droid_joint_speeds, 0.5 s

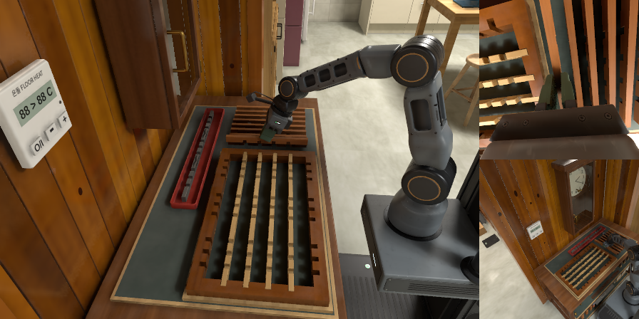R joints 29 13 108 19 38 -42, 500 -200 855, 42 -1 -91, 0 -100 1, 11. Torso joints 308. Camera 455 761 1488, 11 -79 -61, -99 -12 -3

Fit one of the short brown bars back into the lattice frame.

[-0.35, -0.23, 0.19, -0.22, -0.05, 0.50, 1.00, 0.000]
